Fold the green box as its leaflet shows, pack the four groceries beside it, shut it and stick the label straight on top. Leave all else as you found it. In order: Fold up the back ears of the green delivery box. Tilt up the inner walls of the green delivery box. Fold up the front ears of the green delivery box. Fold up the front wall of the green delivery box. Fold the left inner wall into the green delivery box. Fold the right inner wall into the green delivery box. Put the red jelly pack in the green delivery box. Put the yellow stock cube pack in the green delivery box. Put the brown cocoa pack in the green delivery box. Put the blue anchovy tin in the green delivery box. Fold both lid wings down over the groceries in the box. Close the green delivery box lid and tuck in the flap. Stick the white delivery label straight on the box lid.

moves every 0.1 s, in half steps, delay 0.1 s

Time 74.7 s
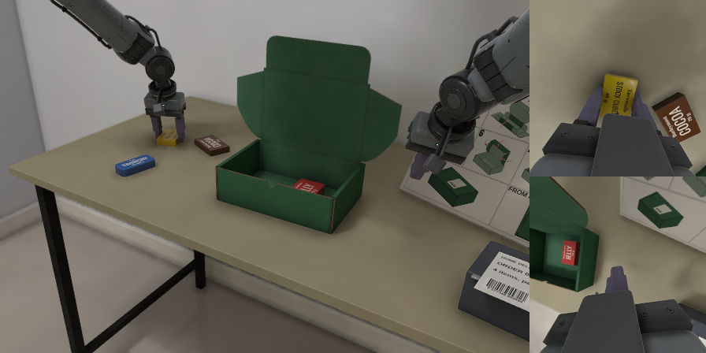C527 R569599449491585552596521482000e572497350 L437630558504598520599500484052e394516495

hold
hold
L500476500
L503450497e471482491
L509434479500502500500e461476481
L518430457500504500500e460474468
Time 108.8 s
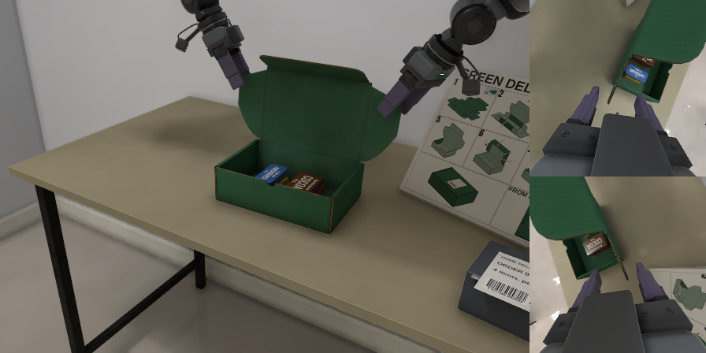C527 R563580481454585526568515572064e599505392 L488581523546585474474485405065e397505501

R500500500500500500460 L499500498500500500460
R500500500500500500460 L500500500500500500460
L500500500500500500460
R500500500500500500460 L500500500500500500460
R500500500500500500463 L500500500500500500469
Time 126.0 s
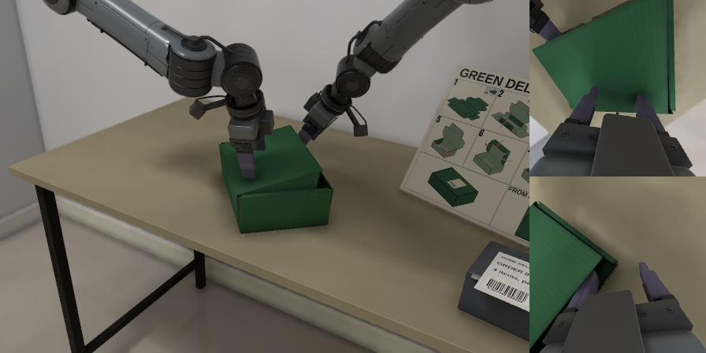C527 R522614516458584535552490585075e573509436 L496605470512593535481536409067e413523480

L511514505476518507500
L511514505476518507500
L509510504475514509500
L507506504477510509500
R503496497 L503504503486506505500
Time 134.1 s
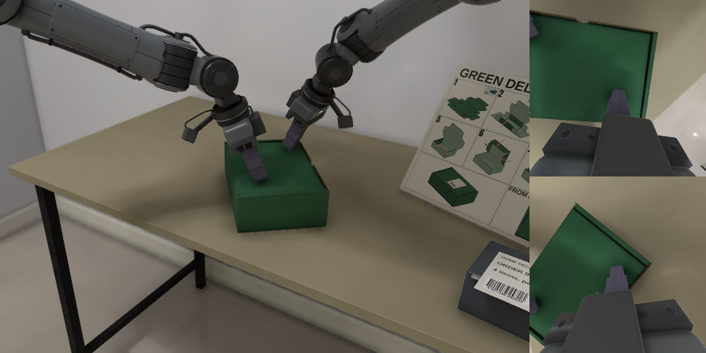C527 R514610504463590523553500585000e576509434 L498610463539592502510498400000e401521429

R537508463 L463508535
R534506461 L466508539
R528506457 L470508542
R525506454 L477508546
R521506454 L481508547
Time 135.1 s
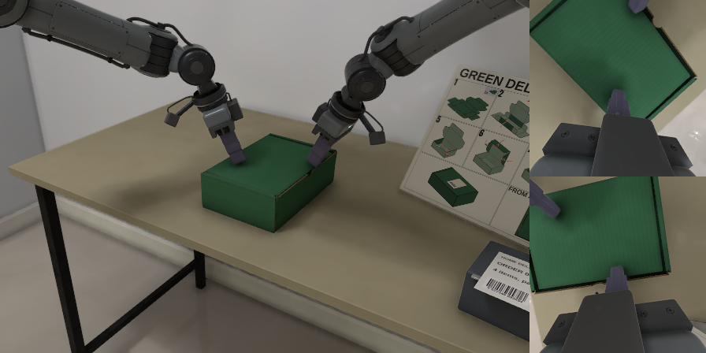C527 R526611483464590523553500585000e590508416 L488610483538592502509498400000e400522436

R494502454 L510508547
R489502452 L516508547
R482502453 L520508546
R476504453 L523508544
R471504456 L525508541
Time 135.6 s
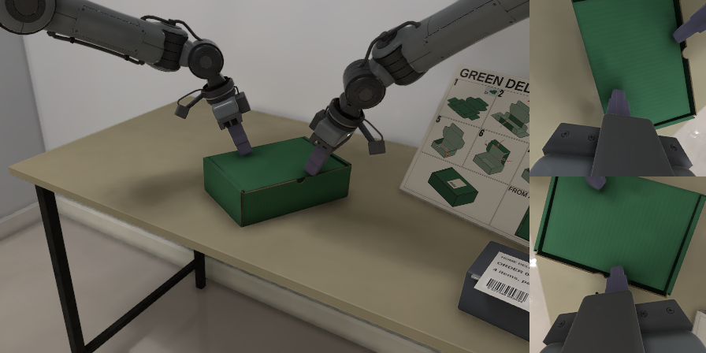C527 R523611473464590524554499584000e593508409 L491610494538593501509498400000e406525443

R473504459 L527508535
R477506466 L525510526
R485504476 L515508516
R492504482 L506508510
hold
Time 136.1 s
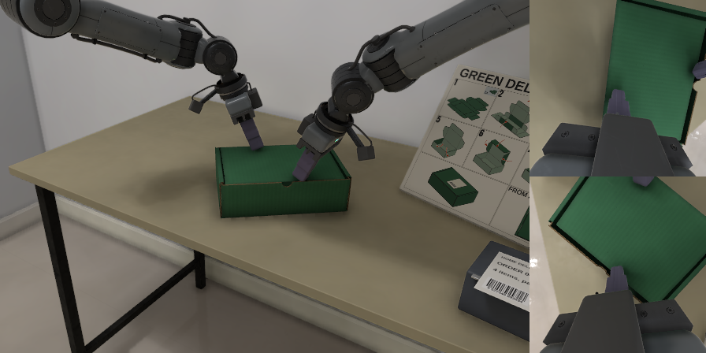C527 R517611467465590524554499584000e592509406 L497610500537593501509498400000e412527448

hold
R497498493 L501498504
R499486498 L500484502
R501464504 L498460500502498499500
R508446502500500498532 L491444502502490499500
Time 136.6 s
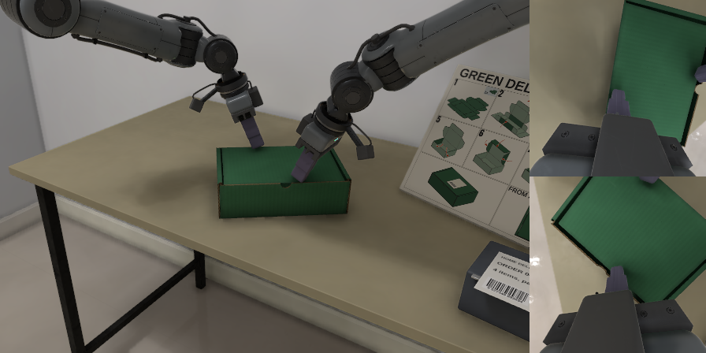C527 R517609466464591522553500585000e592509406 L497608500537593502510498401000e412527448

R528440486508500492500e540466477 L471450510504474499500e475488457
R554446470514500485500 L451466515508458500500e458480449
R576460454518500477500 L443480515510450500500
R592474448523500472500 L440486519510450500500
R599480443526500469500 L440488521510450500500
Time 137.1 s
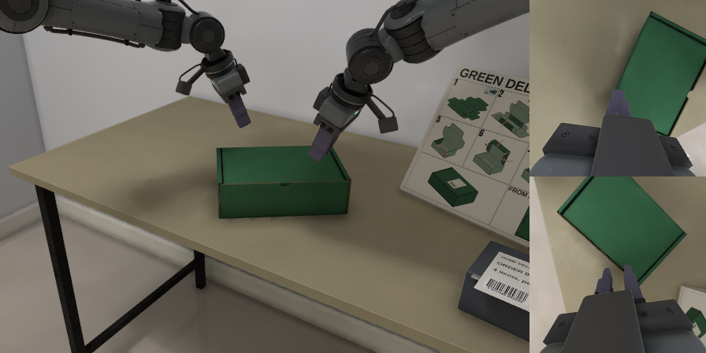C527 R528595461474592531553486584030e603500396 L488597503535592518538504408000e403523437

R601480444526500467500 L440488519510448500500
R599480443526500469500 L438488518510448500500
R602482442526500469500 L438490518508450502500
R604486442528502468500e503470443 L447490514508456502500
R604492442529502466500 L458492513508464502500
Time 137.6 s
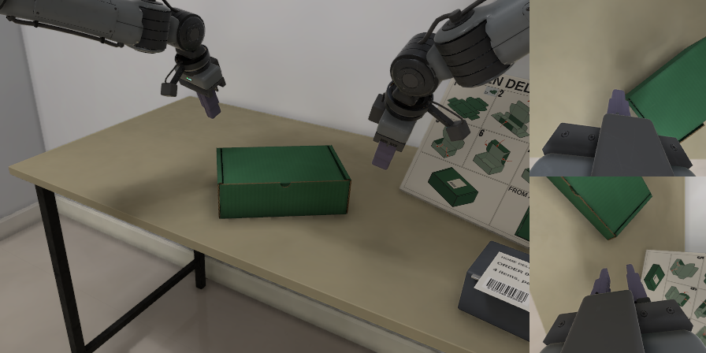C527 R555589445500585552543453577032e610486373 L471593509521590539577510437000e395518429

R602502442529500466500 L476496507504480501500
R599512443526500467500
R585516452523500472500
R564514464517500479500 L500502502
R534508479511500488500
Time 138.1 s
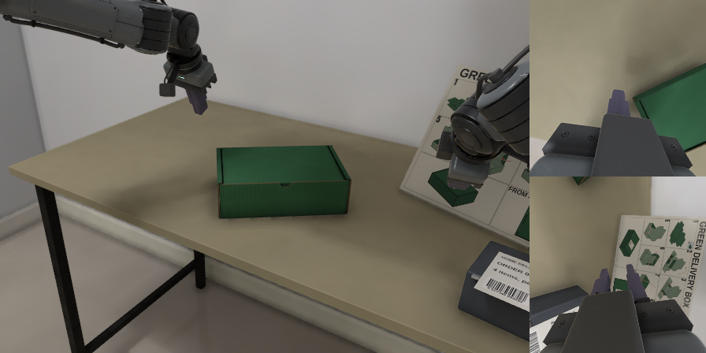C527 R583590430523567571526425562032e608484363 L465592510513588545586512451000e395518427

hold
hold
hold
B499500499
R500500500 B496499491
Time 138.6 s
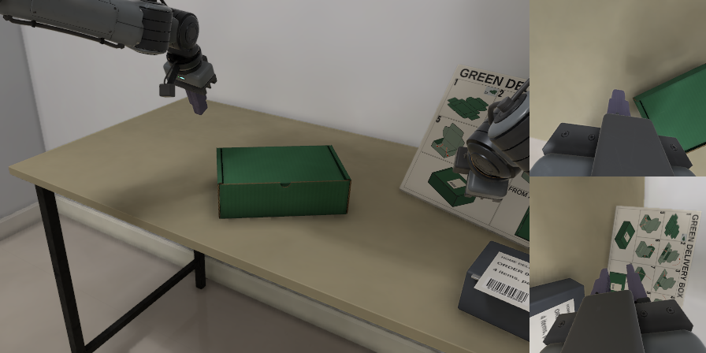C527 R587591427527562574522421558032e606486362 L465592510513588545586512451000e395518427

B490499475
B483499458
B477498446
B474498438
B474498436
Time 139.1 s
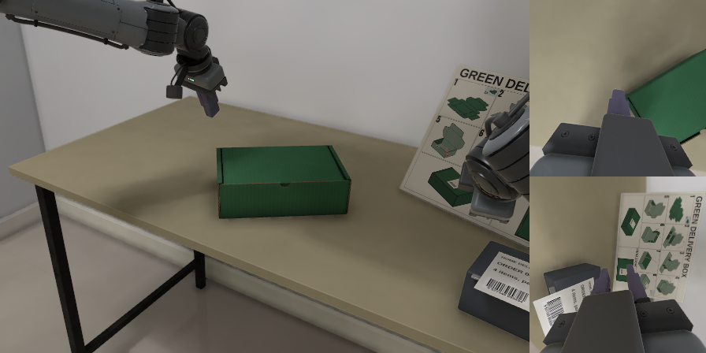C527 R585591408535562570528421555032e597486342 L473592505518588543580512441000e395518431

B475498439
B478499447
B484499460
B491499477
hold
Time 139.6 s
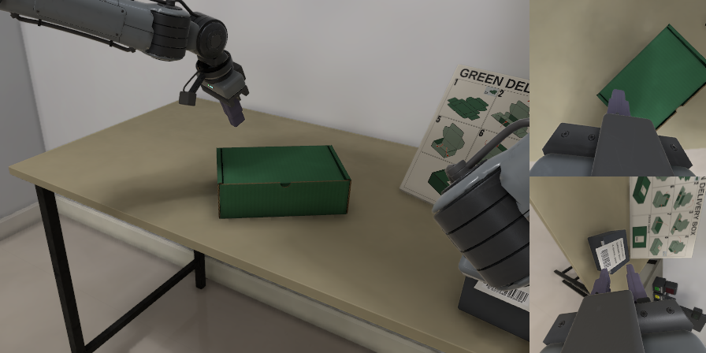C527 R575591374549562561539421548032e573486307 L487592493527588538565512425000e394518437

R503500503
hold
hold
hold
R503526505
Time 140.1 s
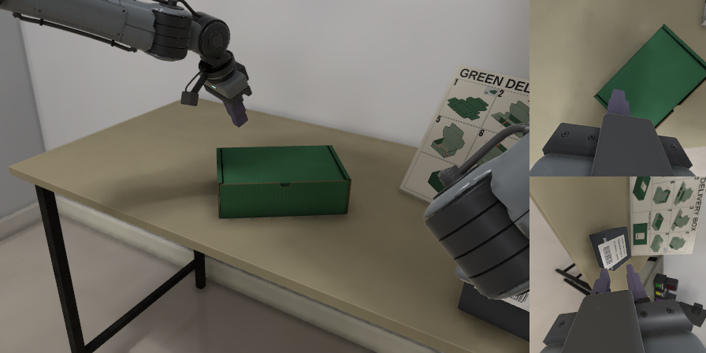C527 R575591373550562561540421547032e571486305 L488592492527588538564512425000e394518438

R506554510
R507572516
R510580517
R515564522498502500500
R521540525
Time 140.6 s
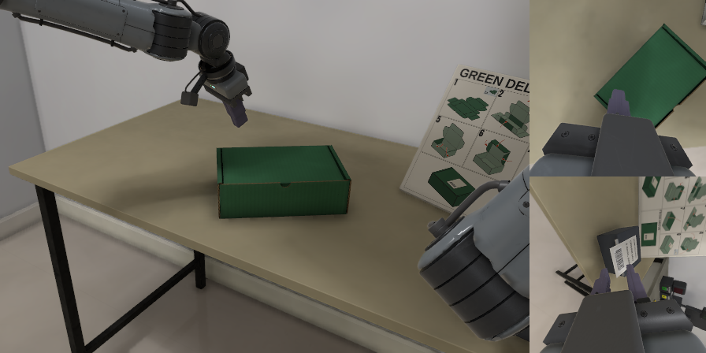C527 R577606376550562561540421547032e567497312 L488592492527588538564512425000e394518438

R525520526
R523504526
R519500523500500500500
R514500518
hold
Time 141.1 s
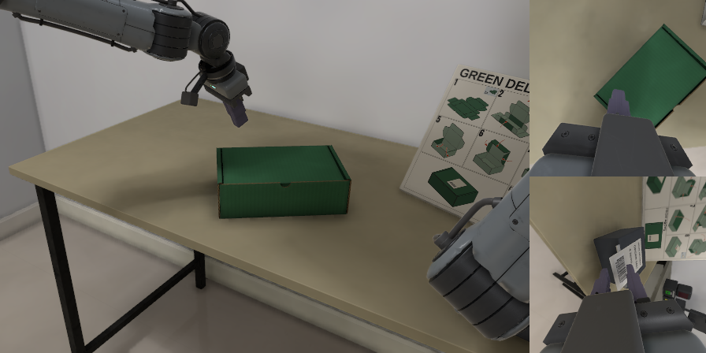C527 R582611383551562560540421547032e567501317 L488592492528588538564512425000e394518438

R501500502
hold
R502500500500500500468
Re505500505
hold
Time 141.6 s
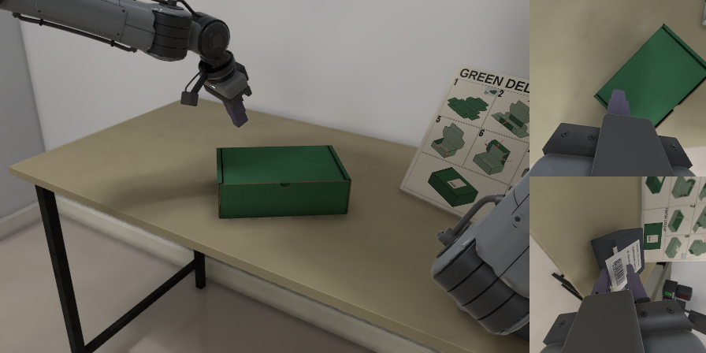C527 R583611384551562560540421547032e567501317 L488592492528588538564512425000e394518438

hold
hold
hold
hold
hold
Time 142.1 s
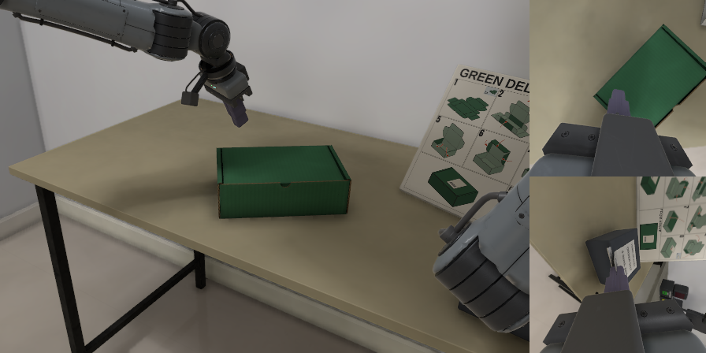C527 R584609385552560561539420545000e568501317 L488592492528588538564512425000e394517438

R493516494
hold
R493514494
R493508494
R493502494
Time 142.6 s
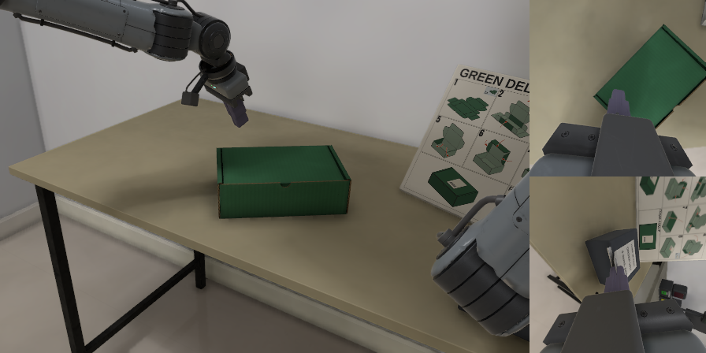C527 R584609385552559562538419545000e567501317 L488592492528588538564512425000e394518438

R494498492
R494494492
hold
hold
hold
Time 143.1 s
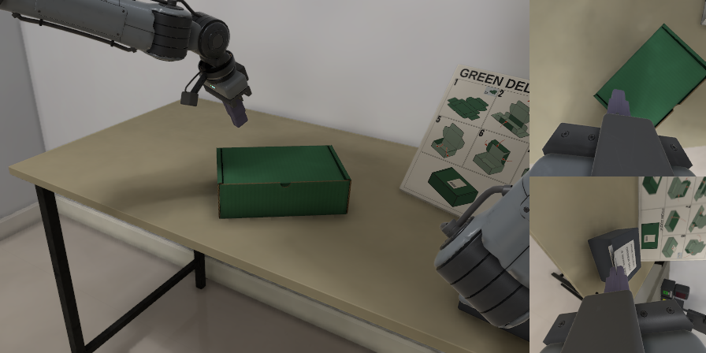C527 R583608384551562560540421547000e569499316 L488592492528588538564512425000e394518438

hold
R498494500
R497484497
R495468495
R492454490
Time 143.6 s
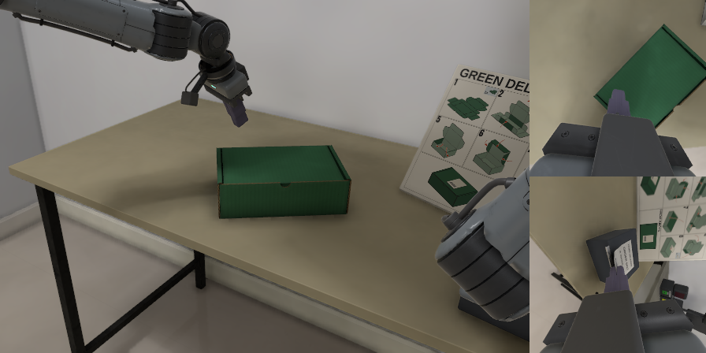C527 R583606384551562560540421547000e569498315 L488592492528588538564512425000e394518438

R492438490
R486428497500498500500
R470434522500492500500
R452448555502486499500e510490502
R439472584502482499500e507518524
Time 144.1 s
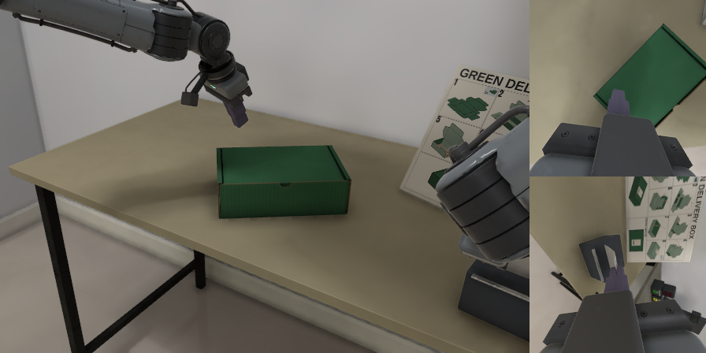C527 R577589385548562562538422549000e573487308 L488592492528588538564512425000e394518438

R431494601500478500500e501538539
R426502606500476500500e497544547
R426502606502476500500e496546551
R428502606502476500500e496544554
R428500604500476500500e495542558
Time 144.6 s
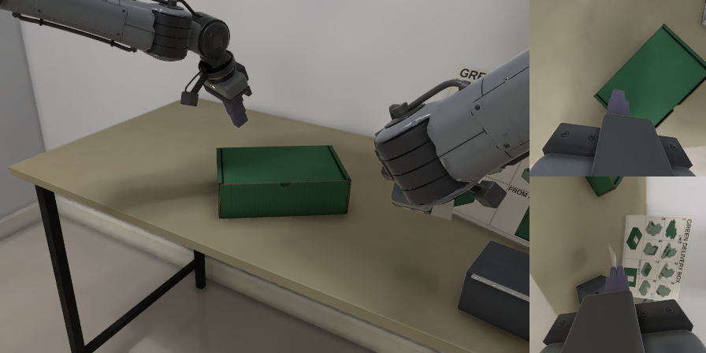C527 R558587413534561571527421555000e573496319 L488592492527588538564512425000e394518438

R428500604500476500500e495540565
R427502602502476500500e492538568
R427500602502476500500e491536572
R427500602500476500500e489532575
R428500604500476500500e488528579
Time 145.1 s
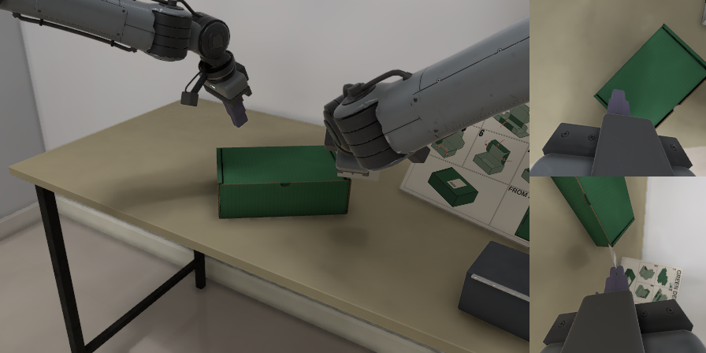C527 R537587442517560578513420559000e571508337 L488592492527588538564512425000e394518438

R428502604500476500500e485524583
R427502602500476500500e481522584
R427500600500476500500e478516585
R430502597500478500500e474512586
R436508588500480500500
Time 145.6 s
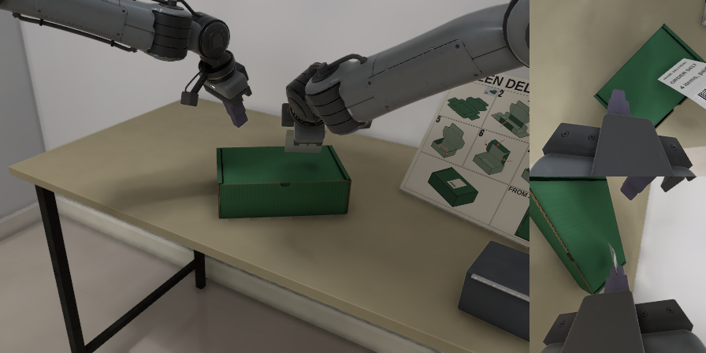C527 R517587471500560580499420560000e566514360 L488592492527588538564512425000e394518438

R457532552500486502500
R483554510500492502500
R499560479
R501554467
R503548470
